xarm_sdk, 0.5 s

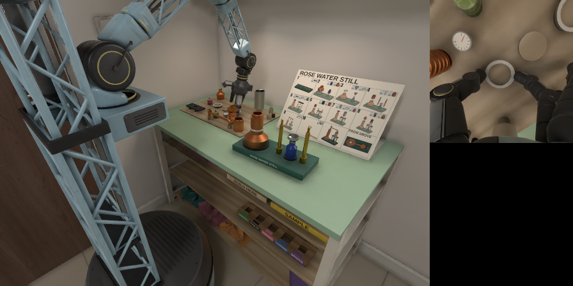R 734 40 782, -10 13 -99, 77 64 1, 51, tips 0 -41 176, 30 118 162, 0 34 178, -30 117 163. Base. Camera -205 -707 1285, 60 61 -52, 68 -73 -5
arm.set_servo_cartesian([733.6, 40.1, 782.4, 179.6, -9.8, 130.1])
arm.set_gripper_position(287)
arm.move_thumb(0.0, -41.0, 175.8)
arm.move_index(30.3, 118.3, 162.1)
arm.move_middle(0.0, 33.7, 177.9)
arm.move_ring(-30.3, 117.2, 163.3)
base.move(0.0, 0.0, 0.0)

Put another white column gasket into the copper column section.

arm.set_servo_cartesian([733.5, 40.9, 795.2, 179.2, -9.9, 130.2])
arm.set_gripper_position(204)
arm.move_thumb(0.0, -34.7, 175.2)
arm.move_index(30.3, 103.2, 172.0)
arm.move_middle(0.0, 25.6, 176.3)
arm.move_ring(-30.3, 102.2, 173.2)
